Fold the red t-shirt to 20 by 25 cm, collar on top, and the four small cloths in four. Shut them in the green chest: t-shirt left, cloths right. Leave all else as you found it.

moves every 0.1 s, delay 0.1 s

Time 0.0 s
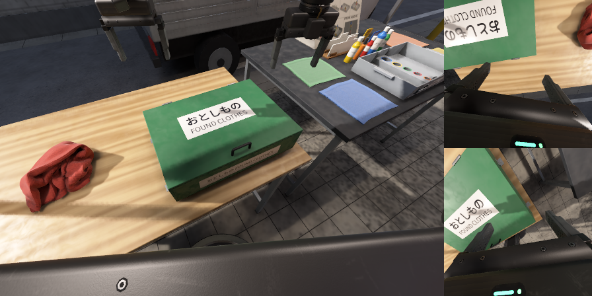C554 R551565369500600500600500508110e581491313 L446559367500600500400500492110e429492305 E496555

hold
E509498
E533492
E566485
E600477
E625471
E638468
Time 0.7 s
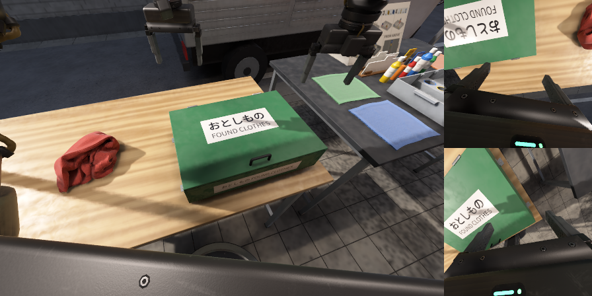C552 R579566354500600500599500487110e596492293 L476560375500600500401500514110e446493318 E508552

E635468
E618473
E585480
hold
hold
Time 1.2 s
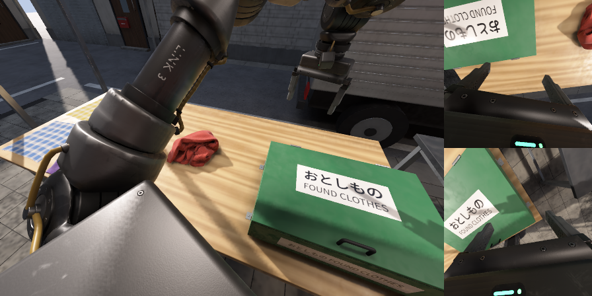C543 R638569278500600500571500429110e614495219 L569563358500600500430500571110e510496331 E546543

hold
hold
hold
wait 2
E497500
E481500
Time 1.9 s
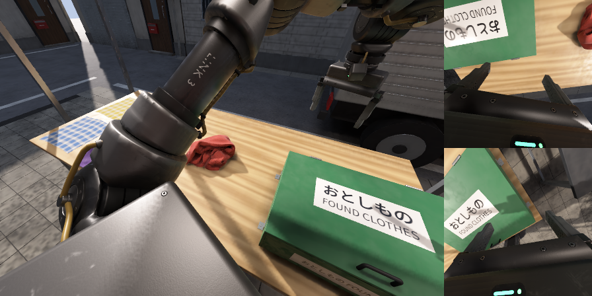C542 R641570268500600500565500424110e613495210 L578564352500600500435500576110e518496329 E550542

E455500
E423500
E392500
E366500
E347500
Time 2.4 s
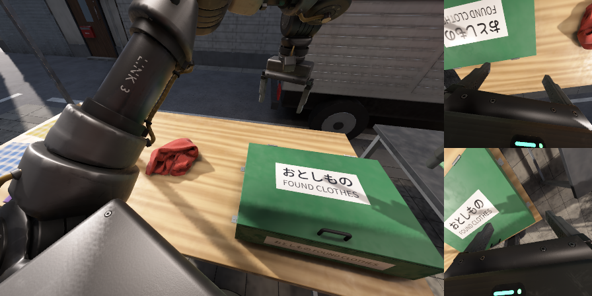C542 R621570311500600500586500449110e613495248 L534564371500600500414500551110e484496330 E531542

E337500
E336500
E342500
E356500
E379500
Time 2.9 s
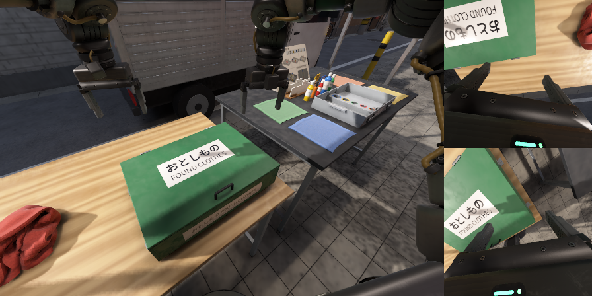C542 R519570374500600500595500530110e561495326 L417564349500600500404500470110e414496285 E483542

E410500
E444500
hold
hold
hold
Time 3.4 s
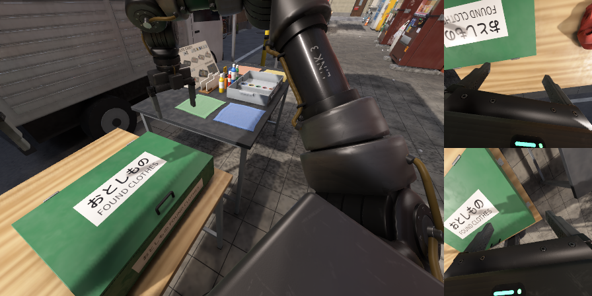C542 R462570370500600500576500564110e519495342 L377564308500600500423500436110e399496248 E460542

hold
hold
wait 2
B494500500
B482500500
B467500499
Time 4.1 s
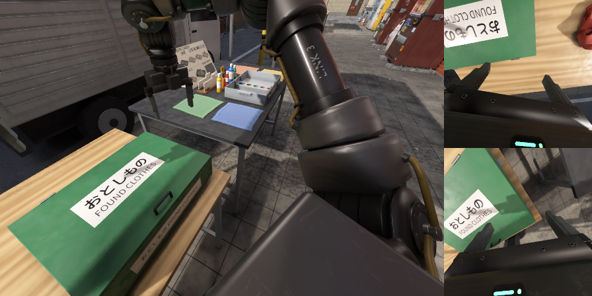C542 R461570370500600499576500565110e518495342 L377564307500600500424500435110e399496247 E460542

B455500499
B446500499
B439500499
B437500499
B440500499
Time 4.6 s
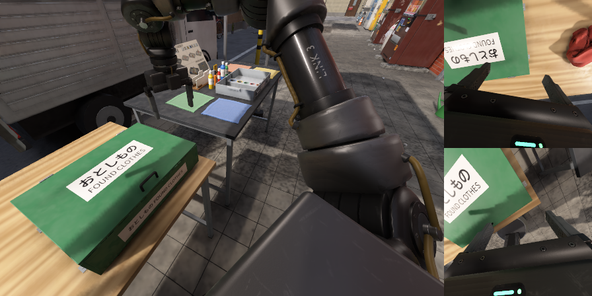C542 R461570370500600500576500565110e515495345 L376563308500600500424500435110e396496250 E460542

B446500499
B455500499
B468500499
B483500499
B496500501
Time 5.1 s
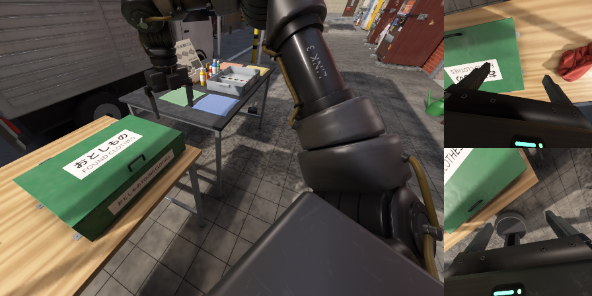C542 R460569370500600500576500565110e516495344 L376563308500600500424500435110e397496249 E460542

B502500506
B503500513
B503500520
L501498496 B503500527
R499498498 B504500533
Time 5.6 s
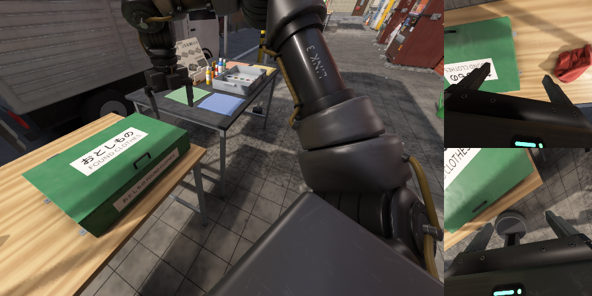C542 R461570370500600500576500565110e519495342 L376564307500600500424500435110e399496248 E460542

B505500538
L498501501 B506500544
B507500550
B508501555
R499499498 L500499498 B508501560
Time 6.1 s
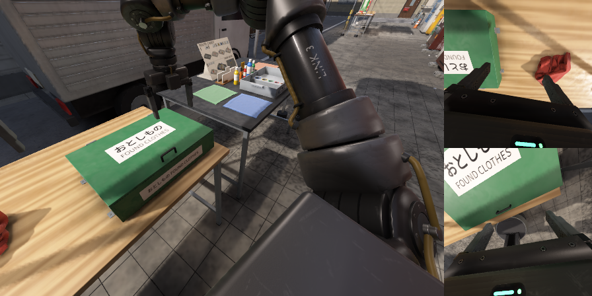C542 R460570370500600499576500565110e520495341 L376564307500600500424500435110e399496248 E460542

R499500499 B509501565
L499500499 B510501568
B510501572
B510501577
B511501579
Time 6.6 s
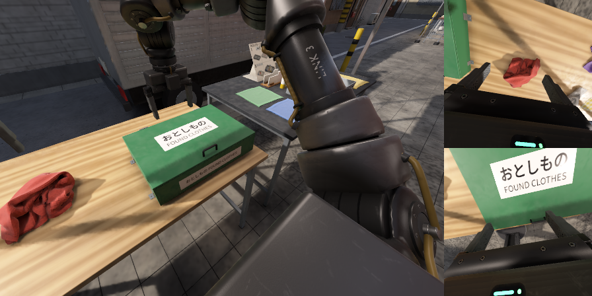C542 R460570370500600499576500565110e521495341 L376564307500600500424500435110e400496249 E460542

R499499498 B512501582
B512501584
L500500499 B512501586
B512501588
B512501589
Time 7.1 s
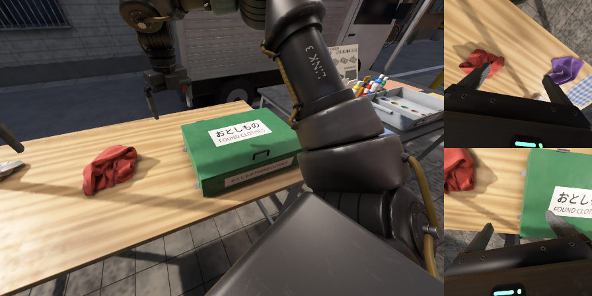C542 R460570370500600499576500565110e521495341 L376564307500600500424500435110e400496249 E460542

B512501589
B512501587
B512501587
B512501587
B512501586
